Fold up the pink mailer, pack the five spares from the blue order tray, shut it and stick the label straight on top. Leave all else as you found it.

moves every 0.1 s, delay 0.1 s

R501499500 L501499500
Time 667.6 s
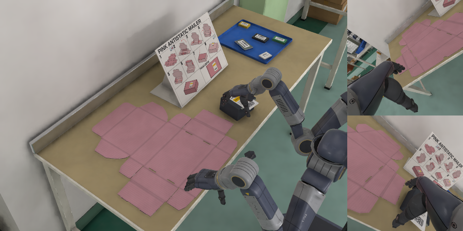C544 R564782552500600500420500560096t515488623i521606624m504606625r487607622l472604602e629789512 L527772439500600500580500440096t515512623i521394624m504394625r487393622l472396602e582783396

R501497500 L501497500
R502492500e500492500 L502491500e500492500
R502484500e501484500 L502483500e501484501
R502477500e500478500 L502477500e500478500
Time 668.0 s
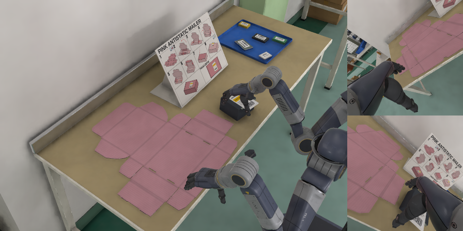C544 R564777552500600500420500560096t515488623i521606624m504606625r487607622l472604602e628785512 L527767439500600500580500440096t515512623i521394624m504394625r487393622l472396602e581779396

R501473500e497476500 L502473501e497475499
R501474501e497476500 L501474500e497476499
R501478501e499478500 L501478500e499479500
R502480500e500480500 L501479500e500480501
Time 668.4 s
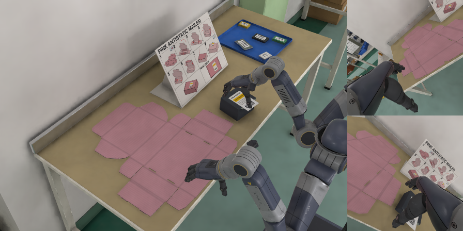C544 R564767552500600500420500560096t515488623i521606624m504606625r487607622l472604602e628775512 L527757439500600500580500440096t515512623i521394624m504394625r487393622l472396602e580769396

R502479500e500480500 L502478500e500479500
R502479500e500480500 L502479500e500480500
R501480500e500480500 L502480500e500481501
R501481500e501481500 L501481500e501481501
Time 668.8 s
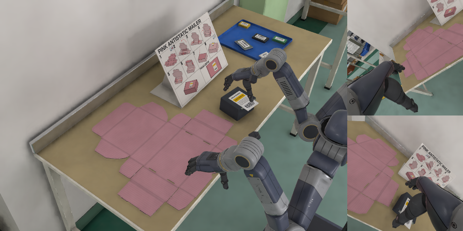C544 R564759552500600500420500560096t515488623i521606624m504606625r487607622l472604602e628766512 L527748439500600500580500440096t515512623i521394624m504394625r487393622l472396602e580760396

R501485500e504483500 L501485501e504484501
R502492500e503490500 L502492500e504491501
L502497500
hold
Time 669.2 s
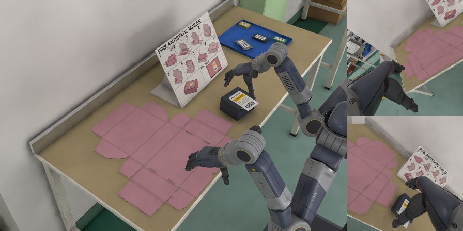C544 R564755552500600500420500560096t515488623i521606624m504606625r487607622l472604602e629762512 L527745439500600500580500440096t515512623i521394624m504394625r487393622l472396602e582756396

hold
hold
hold
B500502499
B501508498
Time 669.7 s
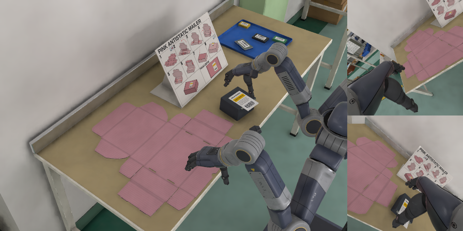C544 R564755552500600500420500560096t515488623i521606624m504606625r487607622l472604602e629762512 L527745439500600500580500440096t515512623i521394624m504394625r487393622l472396602e581755396

B502515496
B503522494
B504529492
B504536490
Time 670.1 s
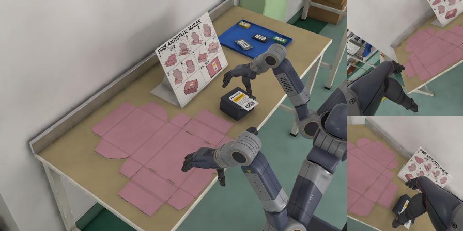C544 R560755548500600500421500561096t515488623i521606624m504606625r487607622l472604602e623762506 L521744436500600500579500439096t515512623i521394624m504394625r487393622l472396602e574755391

B505542488
B506546487
B507551486
B507555485
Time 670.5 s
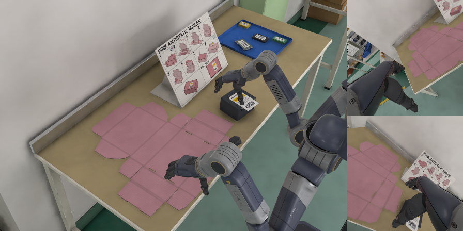C544 R548755537500600500423500564096t515488623i521606624m504606625r487607622l472604602e610762493 L504744427500600500577500436096t515512623i521394624m504394625r487393622l472396602e557755380

B508558484
B508560483
B508562482
B508562482
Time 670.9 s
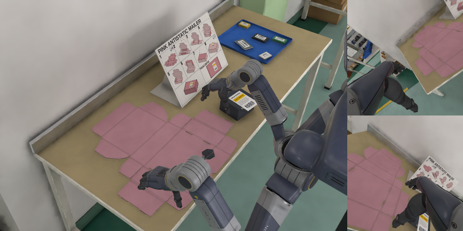C544 R533755524500600500427500568096t515488623i521606624m504606625r487607622l472604602e593762477 L483745416500600500573500432096t515512623i521394624m504394625r487393622l472396602e533755367

B508562483
B508561483
B508559483
B508557484
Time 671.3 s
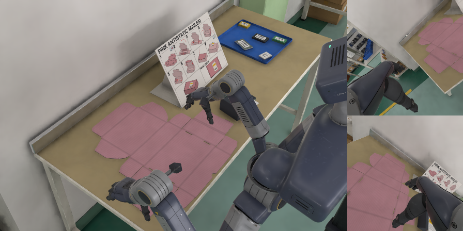C544 R518755513500600500430500571096t515488623i521606624m504606625r487607622l472604602e574762462 L464745408500600500570500429096t515512623i521394624m504394625r487393622l472396602e509755355

B507554485
B506549486
B506544488
B505538490
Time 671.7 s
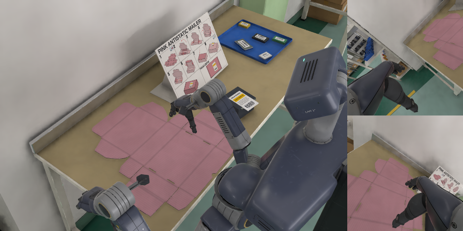C544 R504755503500600500433500574096t515488623i521606624m504606625r487607622l472604602e558762450 L445745400500600500567500426096t515512623i521394624m504394625r487393622l472396602e488755346

B504532491
B503526492
B503520494
B502513497
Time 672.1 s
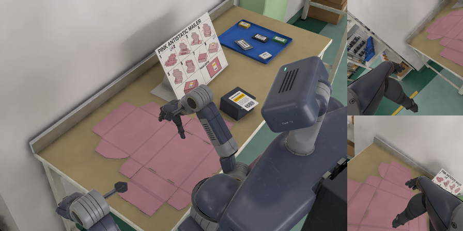C544 R495755497500600500435500576096t515488623i521606624m504606625r487607622l472604602e549762444 L433745396500600500565500424096t515512623i521394624m504394625r487393622l472396602e477755342

hold
hold
hold
hold
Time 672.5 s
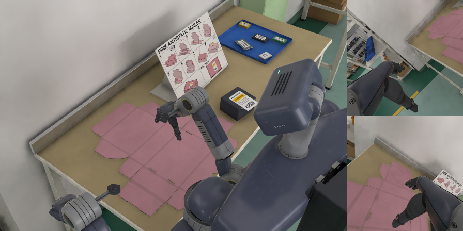C544 R495755497500600500435500576096t515488623i521606624m504606625r487607622l472604602e548762444 L432744396500600500565500424096t515512623i521394624m504394625r487393622l472396602e476755341

hold
R499499499
hold
hold
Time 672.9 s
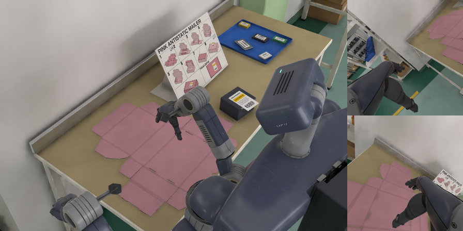C544 R494755497500600500435500576096t515488623i521606624m504606625r487607622l472604602e548762444 L432745396500600500565500424096t515512623i521394624m504394625r487393622l472396602e476755341

hold
hold
Li498500500m500512501r500507501l500501500
Li496500500m500543488r500533498l502518507
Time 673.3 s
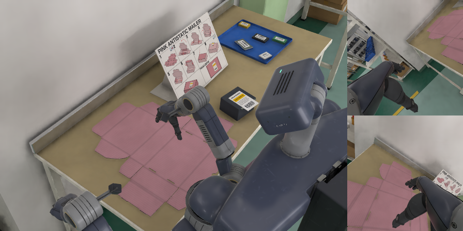C544 R494755497500600500435500576096t515488623i521606624m504606625r487607622l472604602e548762444 L432745396500600500565500424096t515512623i521394624m504397626r487395622l472396602e476755341

Li495500500m501558464r502561474l505549500
Lm502542455r502554453l507562474
Li498500500m502518467r504528453l505542454
Lm501504486r502506474l503515462
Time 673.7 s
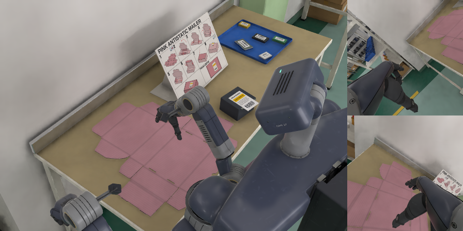C544 R494755497500600500435500576096t515488623i521606624m504606625r487607622l472604602e548762444 L432745396500600500565500424072t515512623i516396624m506455582r490460578l478462579e476755341

Lm500502493r500501492l500499483
Lr500500495l501499494
Rm500499500 Lm500500497l500499496
Ri498500500m500488501r500494501l500499500 Lr500500498l500500498
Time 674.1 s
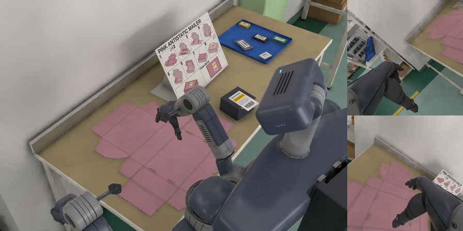C544 R494755497500600500435500576096t515488623i521606624m504606625r487607622l472604602e548762444 L432745396500600500565500424072t515512623i515394624m506457575r490460568l479461561e476755341

Ri496500500m500457488r500467498l502482507 Lr500500499l500500499
Ri495500500m502443464r502439474l505451500
Rm502458455r502446453l507438474
Ri498500500m502482467r504472453l505458454
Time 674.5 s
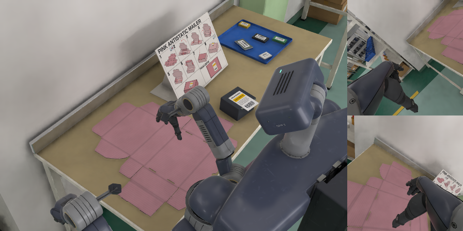C544 R494755497500600500435500576076t515488623i517605624m505553601r487554607l474566607e548762444 L432745396500600500565500424072t515512623i515394624m506456574r490460567l479461560e476755341

Rl503485462
Rm500498493r500499492l500501483
Rr500500498l500502495
R506501503499493501500t500507501i500493501m500500497r500500496l501501496 L500498499499506497500t500493502i500507502e496491494
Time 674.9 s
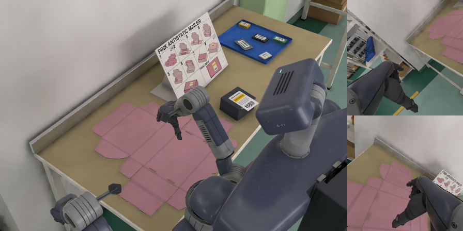C544 R494755497500600500435500576072t515488623i515605624m506544576r490540570l478539563e548762444 L432745396500600500565500424072t515512623i515394624m506456574r490460567l479461560e476755341

R516503510497479501500t500512501i500489501 L498495496498518490500t500488501i500511501e489473484
R524505515496469502500t500513501i500487501 L497493495497527484500t500489501i500512501e483458480
R526506518495465503500t500511497i500486491 L497493496497530483500t500490499i500512495e480452485
R522505516496469503500t500511491i500486486 L498494498498526485500t500491494i500512487e483459492
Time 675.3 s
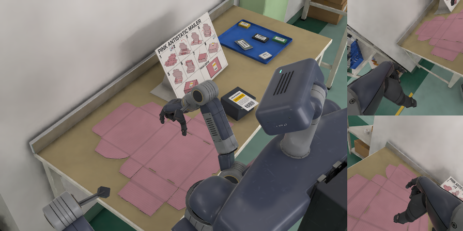C544 R501756501499600496414502551052t515501624i515592625m506544575r490540567l479539559e549763451 L431743394516598494538488408054t515500625i515408625m506456574r490460567l479461560e469740334

R515502510497480502500t501513483i501489484 L499496500499517491500t500489487i501512483e488473498
R510501505498488501500i500497493 L501498501500510495500t501489484i500503493e493486501
R508501503499491501500i500498496 L502499500500508496500t500496491i500503495e494489502
R507501503499491501500t499501500i500499499 L501499500499508496500t499498497i499500500
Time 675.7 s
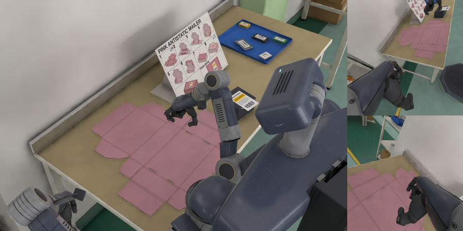C544 R506758505499600491403501524031t517515608i516578609m506544575r490540567l479539559e549761458 L431742394527595488513484402033t516486610i516420611m506456574r490460567l479461560e466731333

R507501504499491500500t499506500i501494497m500500497r500501498l500500498 L501500502499508496500t499496500i500505498m500500499r500500499l500500499e493489504
R508498510500493501500t500503499i500498499m500500499r500501499l500499500e484483499 L501499503500508496500t500499498i500501498m500501500l501500500
R508498511500493501500t500500498i500502500m500500501l500500501e463458479 L501499502500507496500t500496500i500504499m500500499l500500499e494489503
R510503505498487500500t500497499r500500501e452433473 L502501506500511495500t501488497i502511495m500500497r500500497l500500498e492485507
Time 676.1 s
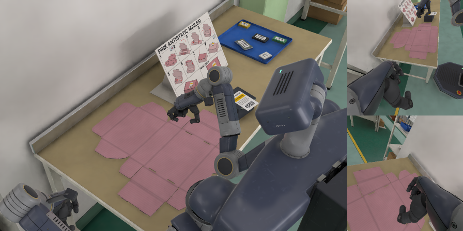C544 R509758509498600490401500512025t516519607i516574607m506544573r490540565l479539559e541753456 L431741395532593483500483402029t515484609i516424608m506457574r490460566l479461559e463726335

R515507504496479500500m500500501e457417489 L504505513500518493500t501500498i500499499m500499500r500499500l500500501e486481515
R518506508496473501500e471416512 L506508521501523491500m500500501l500500501e482480523
R521505513496468501500e487423532 L510514537503521494500m500500502r500500502e484482524
R525506516496465501500e501433544 L515522551506515499500e487488522
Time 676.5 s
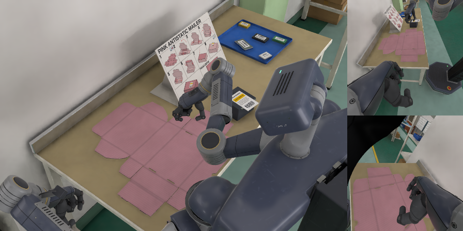C544 R515760512501599484402498479029t516516607i516578607m506544575r490540566l479539560e528718459 L432744401536590475471486405027t516482607i516424607m506456574r490459566l479461559e456718343

R526505517496464502500e512446549 L518526555508509503500e491503520
R527505517496464503500e520459550 L518528555510505505500e493518522
R528507518497464503500e526470550 L517529554510503506500e495522523
R531509521497465503500e531479550 L517528555510502506500e496525526
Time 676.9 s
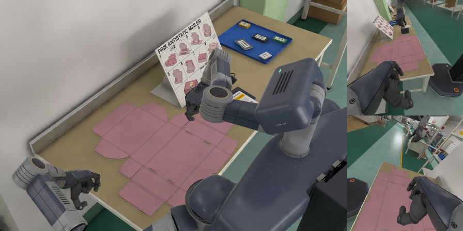C544 R526763519507598479427491432029t516516607i516578607m506544575r490540566l479539560e536699481 L438756426529594481459495409029t516483607i516423607m506456574r490460566l478461559e452722353

R537515527497471504500e536492549 L517528556510502506500
R542521531498480505500e538504547 L518528557510502506500
R539524528501501505500e531507535 L518528556510502506500
R530524521503522504500e522503521 L517528555510502506500
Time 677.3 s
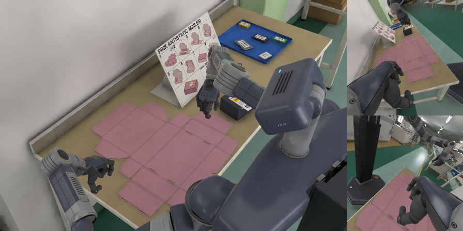C544 R541771532508597479457485411029t516516607i516578607m506544575r490540566l479539560e550698500 L444769451520598493455503411029t516483607i516423607m506456574r490460566l478461559e451731365

R520521514504532504500e514497511 L517529555511502506500
R514517510505535503500e508493505 L516529554511502506500
R510517507505536502500e504492502 L515533550509502505500
R509519506504536502500e499499499 L513537545508502505500
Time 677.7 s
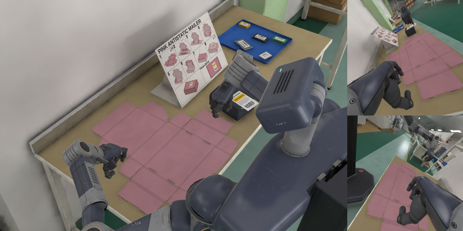C544 R548780538494599485421486440029t516516607i516578607m506544575r490540566l479539560e554695503 L450782475512599506450511414029t516483607i516423607m506456574r490460566l478461559e453739380

R509523507504535502500e492512496 L509539531506501504500
R509528506504534502500e487522493 L505540517504500502500
R507532504504529502500e487530493 L502538507
R505537503503522501500e491532495 L501534501
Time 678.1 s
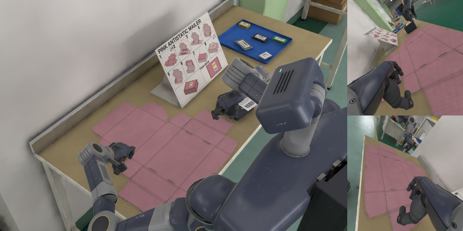C544 R551791542486599495402485487029t516516607i516578607m506544575r490540566l479539560e550703501 L453800488509599512448515416029t516483607i516423607m506456574r490460566l478461559e457747389

R503538502502513501500e495537496 L500521499e506508504
R501535500e499535498 L501507499e504504503
R500522499e501521499 Le502501502
R500507499501500500500 L501499499
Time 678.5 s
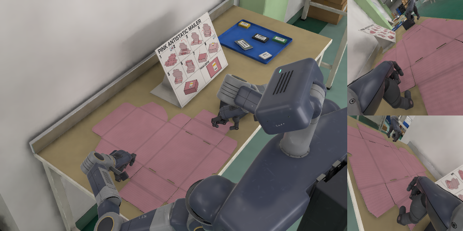C544 R552807543484599500401484503029t516516607i516578607m506544575r490540566l479539560e549716500 L454807488508599513448515416029t516483607i516423607m506456574r490460566l478461559e459750389

hold
hold
hold
hold
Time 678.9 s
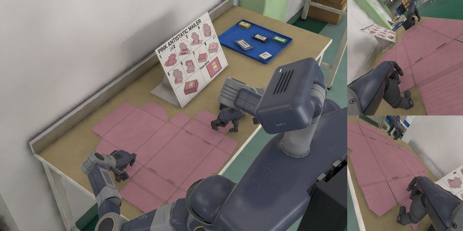C544 R552807543484599501401484503029t516516607i516578607m506544575r490540566l479539560e549716500 L453807488508599513448515416029t516483607i516423607m506456574r490460566l478461559e459750389

R501499499
L501498499
hold
R501499499
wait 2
R501501499 L501500499
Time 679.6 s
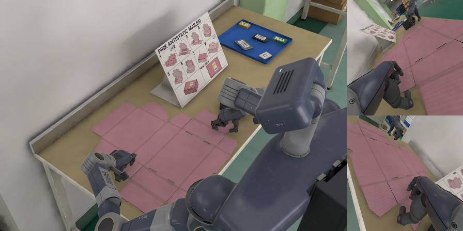C544 R552807543484599501401484503029t516516607i516578607m506544575r490540566l479539560e549716500 L453807488508599513448515416029t516483607i516423607m506456574r490460566l478461559e459749389

R501503499 L501502499
R501504499 L502504499
R502504499 L502505500
R502505499 L502505500
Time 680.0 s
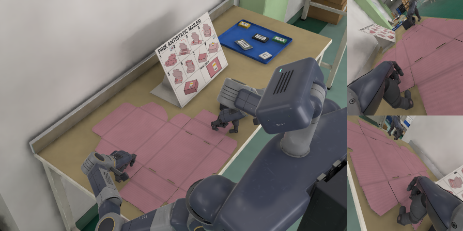C544 R552809543484599500401484503029t516516607i516578607m506544575r490540566l479539560e549717500 L454808488508599513448515416029t516483607i516423607m506456574r490460566l478461559e459750390

R501505499 L502505499
R501505499 L501504499
R502505499 L501504499
R502505499e500510498 L502504499
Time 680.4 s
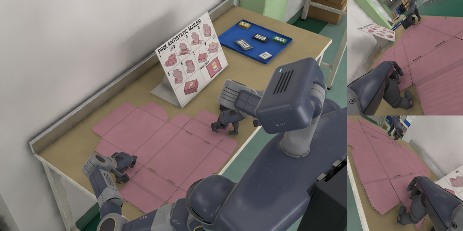C544 R553811543484599500401484503029t516516607i516578607m506544575r490540566l479539560e550719500 L454811488508599513448515416029t516483607i516423607m506456574r490460566l478461559e460751390

R502504499e498513495 L502505499
R501504499 L501505500
R501505499 L501504500
R500500500 L501499500
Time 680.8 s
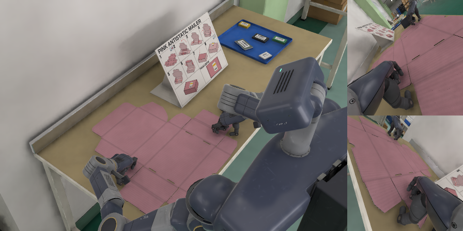C544 R553813543484599501401484503028t515517606i516578607m506544575r490540566l479539560e549723499 L454813488508599513448515416029t516483607i516423607m506456574r490460566l478461559e461752391

hold
R500500500t501499500
hold
hold
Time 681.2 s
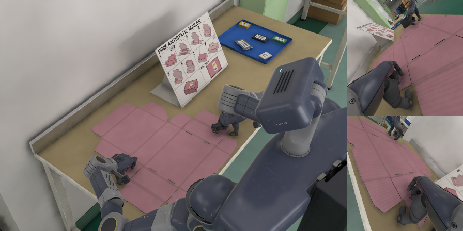C544 R553812543485599501401484503029t516517607i516578607m506544575r490540566l479539560e549723499 L454813488508599513448515416029t516483607i516423607m506456574r490460566l478461559e461752391

Lt499501500
hold
R498500498 L504500499501501500500
R495500497 L508500500
R492500498500501501500 L511500500
R491500498 L512500500
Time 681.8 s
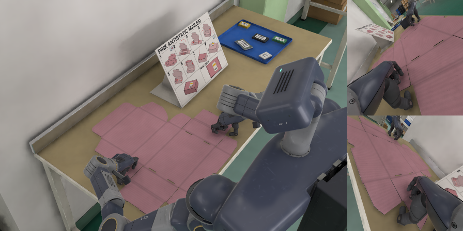C544 R551812542484599501401484503029t516516607i516578607m506544575r490540566l479539560e548722498 L457812488508599514448516416029t515484607i516423607m506456574r490460566l478461559e461753390

R493500494500501500500 L505500495501502500500t501500500
R497500488500502500500 L494500488501506500500
R499501478500504501500 L485500480500509500500
R499500469500505501500e483505478 L480500474500511500500
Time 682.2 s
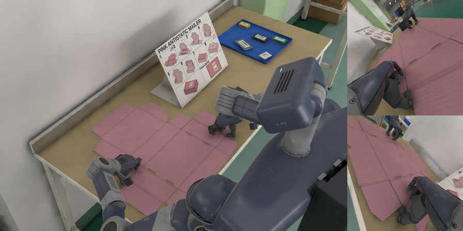C544 R549812537484599501401484506029t515517607i516578607m506544575r490540566l479539560e545721494 L455813484509599513441516421028t516483607i516423607m506456574r490460566l478461559e461753388

R498500464500506500500e479511469 L480499474500511500500
R498501462500507500500e480510467 L482498476500510500500
R499501462499507500500e483510467 L486490484500507500500t501501500
R499500462499506500500e484508466 L490478494499503500500
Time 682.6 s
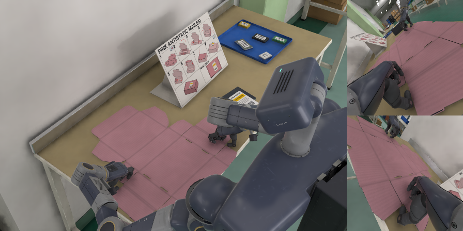C544 R549812522485599502402484516029t516517607i516578607m506544575r490540566l479539560e536725480 L447811474511599512431516430029t516484607i516423607m506456574r490460566l478461559e459750387

R499500464500506501500e486508465 L490482504497501502500
R498500466500506501500e489507466 L486498511496500505500t499500500
R500497473500505500500e491501473 L489507511496500504500
R501492482500503500500e494494485 L496505505498500502500
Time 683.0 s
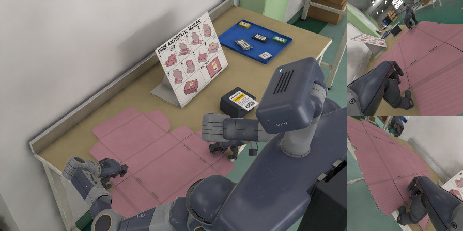C544 R548812509485599504404484523029t516516607i516578607m506544575r490540566l479539560e531727466 L442808477507599508430510430029t516484607i516423607m506456574r490460566l478461559e457745394

R499484495500498500500 L500500501
R495478507500492500500
R485481521500484499500
R472491534500476498500e505502515
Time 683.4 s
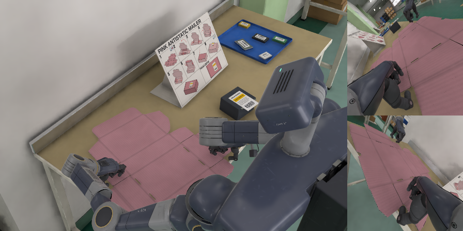C544 R546805508485599503403485517029t516516607i516578607m506544575r490540566l479539560e530725464 L442809477506600507429509430029t516484607i516423607m506456574r490460566l478461559e457744395

R465498541500472498500e509506524
R464499543500471498500e513509530
R467498539501472498500e515509531
R469497535501474499500e518506533
